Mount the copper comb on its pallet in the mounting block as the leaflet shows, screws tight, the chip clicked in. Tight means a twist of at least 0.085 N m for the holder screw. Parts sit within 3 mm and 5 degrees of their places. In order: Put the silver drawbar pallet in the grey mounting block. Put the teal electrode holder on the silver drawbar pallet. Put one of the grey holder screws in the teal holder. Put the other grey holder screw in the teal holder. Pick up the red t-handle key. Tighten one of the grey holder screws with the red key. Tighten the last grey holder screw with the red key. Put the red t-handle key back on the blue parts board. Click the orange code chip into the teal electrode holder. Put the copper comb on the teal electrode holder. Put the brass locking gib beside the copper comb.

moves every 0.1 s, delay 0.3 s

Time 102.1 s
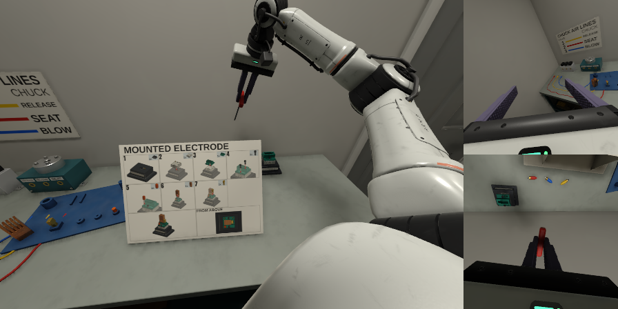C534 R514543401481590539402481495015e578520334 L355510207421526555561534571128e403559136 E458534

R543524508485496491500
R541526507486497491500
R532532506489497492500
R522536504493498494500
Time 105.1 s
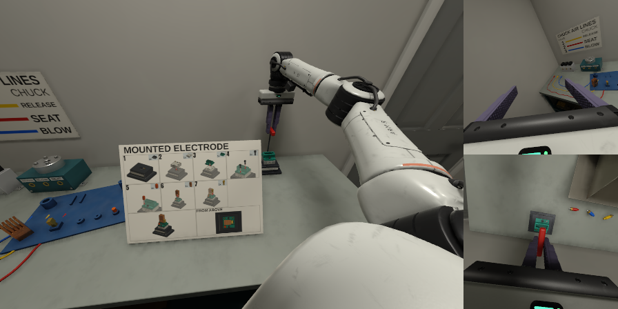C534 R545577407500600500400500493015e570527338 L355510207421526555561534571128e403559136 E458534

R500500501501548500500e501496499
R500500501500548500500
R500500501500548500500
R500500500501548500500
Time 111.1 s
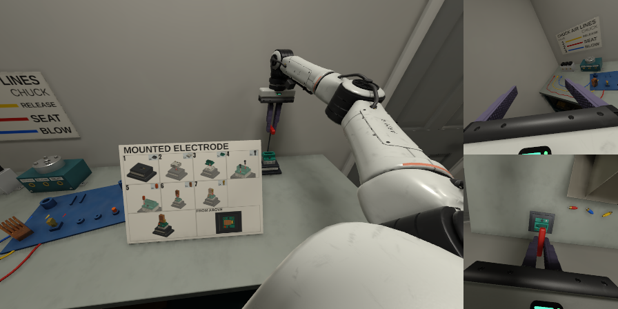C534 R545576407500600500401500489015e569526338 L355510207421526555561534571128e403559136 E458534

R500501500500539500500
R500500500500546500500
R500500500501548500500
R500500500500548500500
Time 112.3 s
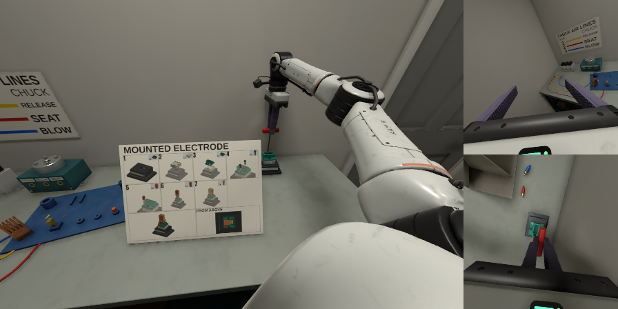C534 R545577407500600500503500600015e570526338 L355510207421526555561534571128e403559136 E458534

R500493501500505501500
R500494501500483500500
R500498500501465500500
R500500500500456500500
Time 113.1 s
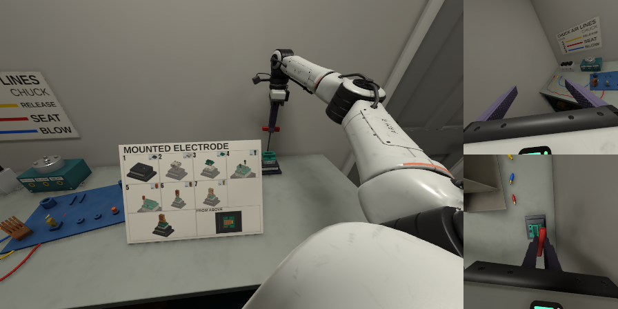C534 R545576407500600500495500600015e569526338 L355510207421526555561534571128e403559136 E458534

R500500500499452500500
R500500500500452500500
R500500500500452500500
R500500500500452500500
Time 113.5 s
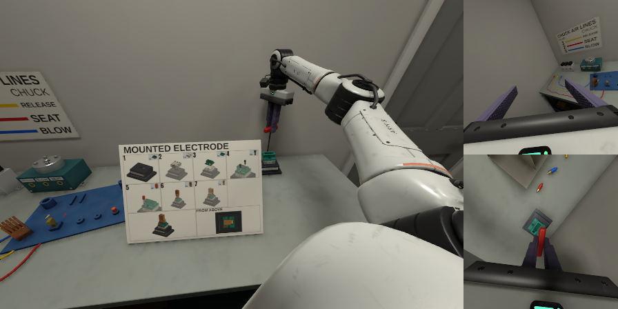C534 R545576407500600500429500571015e569526338 L355510207421526555561534571128e403559136 E458534

R500500500500455499500e502497498
R500501500500472499500
R500502500500491500500
R500504500
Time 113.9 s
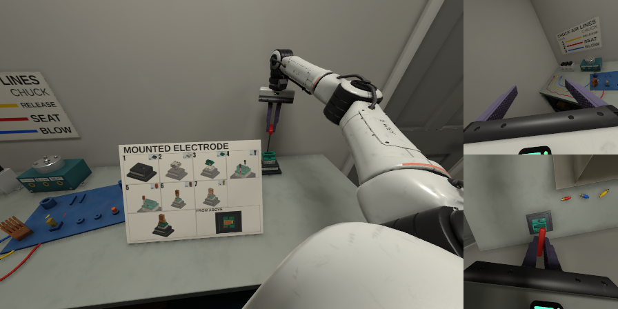C534 R545576407500600500400500505015e569526338 L355510207421526555561534571128e403559136 E458534

R500504500
R500503500
hold
R500500500
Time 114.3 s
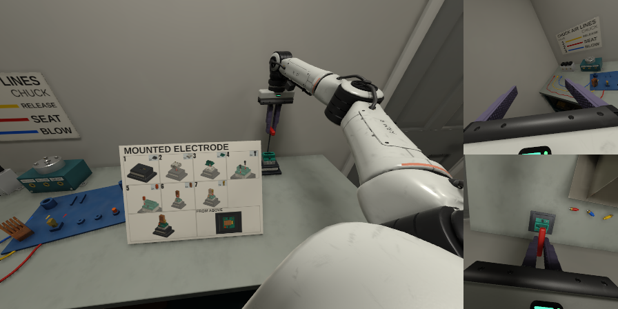C534 R545578407501600500401501488015e570527338 L355511207421526555561534571128e403560136 E458534

hold
R500500500501503501500
R500500500501520501500
R500500501500539500500
R500500501500547500500
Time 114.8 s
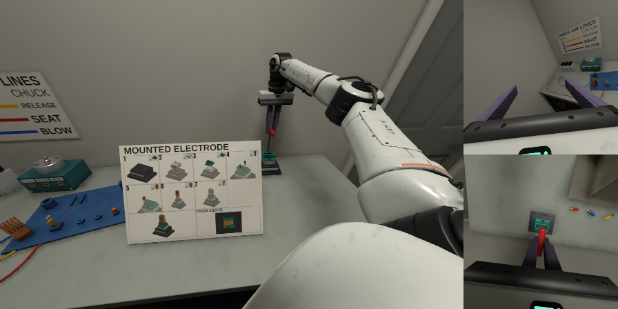C534 R545578407501600500401501489015e571527338 L355511207421526555561534571128e403560136 E458534

R500500501500548500500
R500500500501548500500
R500500500501548500500
R500500501500548501500
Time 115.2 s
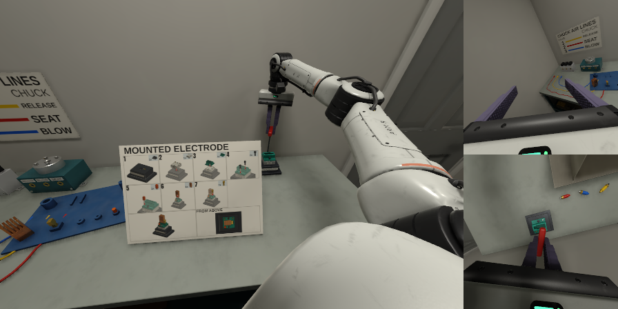C534 R545578407500600500411500546015e570527338 L355511207421526555561534571128e403560136 E458534

R500500501500548501500
R499500500501548500500
R500500500501547500500
R500500501500545501500e499495499
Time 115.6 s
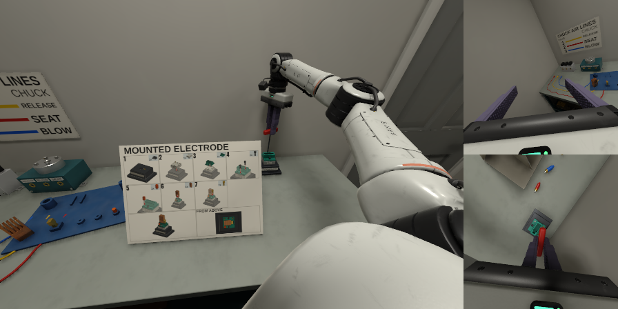C534 R545578407500600499466500594015e570528338 L355511207421526555561534571128e403560136 E458534

R500499501500541501500
R499496501501525500500
R499493500501505500500
R500494500501483500500
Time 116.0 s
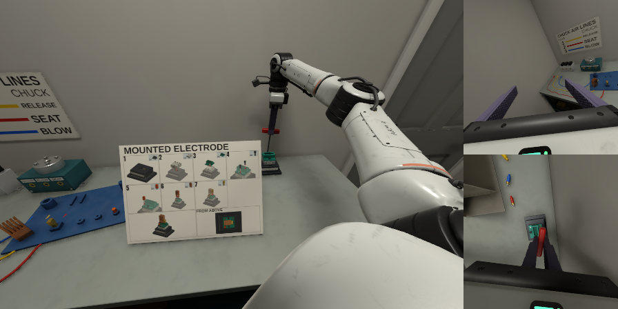C534 R545578407500600499536501593015e570526338 L355510207421526555561534571128e403559136 E458534

R501498500500465500500
R500500500499456500500
R500501500500453500500
R500500500500452499500
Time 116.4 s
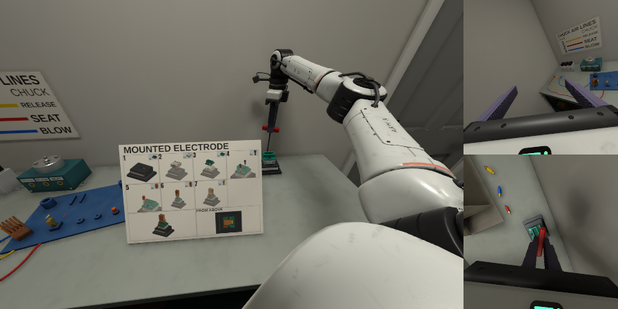C534 R545576407500600501531499595015e570525338 L355510207421526555561534571128e403559136 E458534

R500500500500452499500
R500500500500452500500
R500500500500452500500
R500500500500452500500
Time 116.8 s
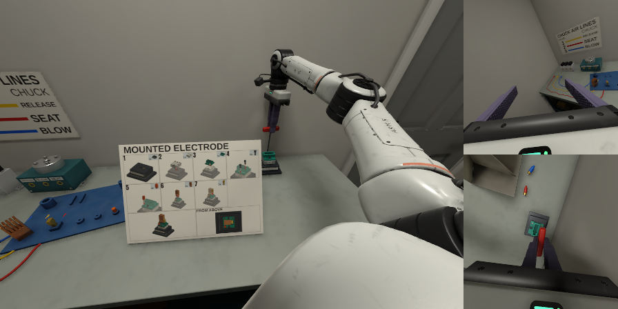C534 R545576407500600500459500591015e569526338 L355510207421526555561534571128e403559136 E458534

R500500500500452500500
R500500500500452499500
R500500499500456499500
R500501499500473500500
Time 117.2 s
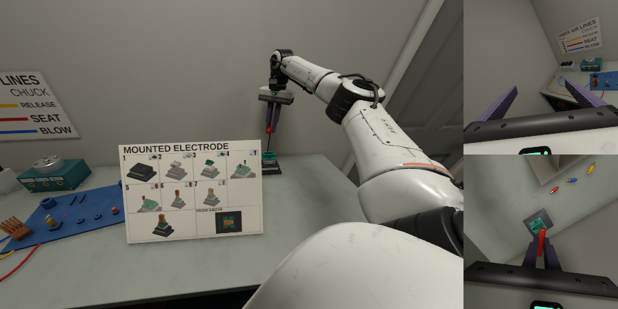C534 R545576407500600500408500540015e570526338 L355510207421526555561534571128e403559136 E458534

R501502500500491500500
R500504500
R499505500500503500500
R500503500500521500500
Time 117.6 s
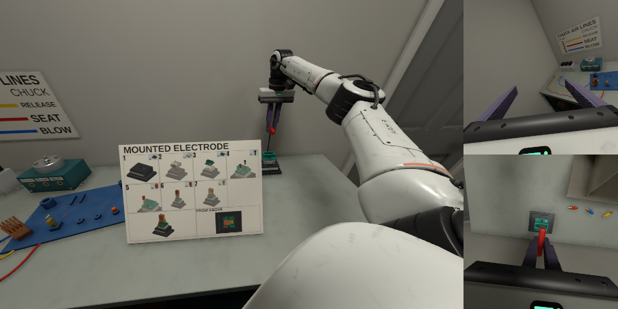C534 R545576407500600500401500489015e570527338 L355510207421526555561534571128e403559136 E458534

R500500501500539500500
R500500501500547500500
R500500501500548500500
R500500500501548500500e502497500
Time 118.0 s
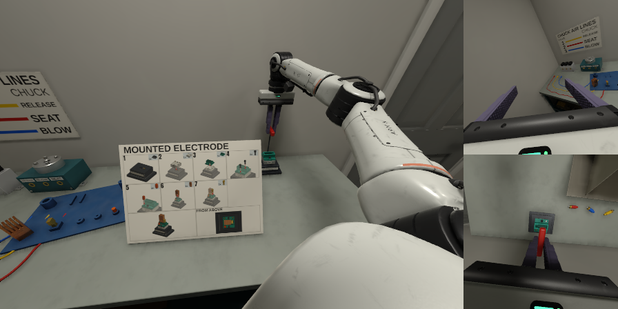C534 R545578407500600500401500511015e570527338 L355510207421526555561534571128e403559136 E458534

R500500500501548500500
R500500500501548501500
R500500501500548501500
R500500501500548500500
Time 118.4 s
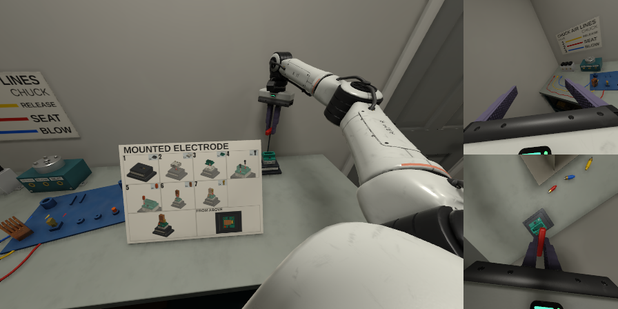C534 R545578407501600500434501575015e570527338 L355510207421526555561534571128e403559136 E458534

R500500500500547500500
R500500500501545500500
R500499500501541501500
R500496501500525500500
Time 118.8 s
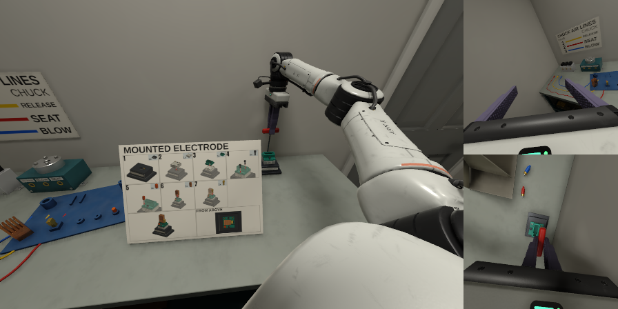C534 R545578407500600499503501600015e570527338 L355510207421526555561534571128e403559136 E458534

R499493501500505500500
R499494500501482500500
R501498499501465500500
R501500500500457500500
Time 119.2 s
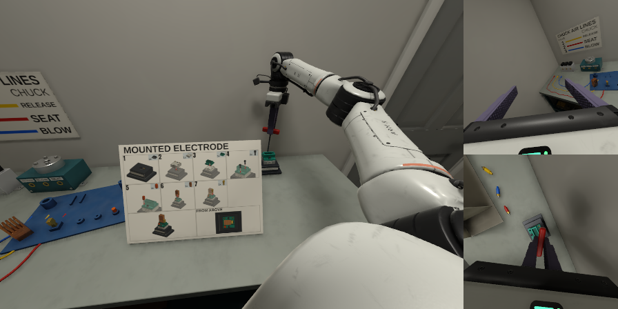C534 R545577407500600499548501588015e569526338 L355510207421526555561534571128e403559136 E458534

R500500500499453500500
R499500500499452499500e496496499
R500500500500452499500
R500500500500452500500
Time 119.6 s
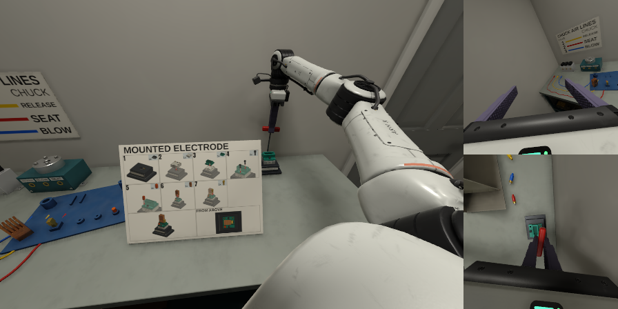C534 R545576407499600500496500600015e569527338 L355510207421526555561534571128e403559136 E458534

R500500500500452500500
R500500500500452500500
R500500500500452500500
R500500499500452500500
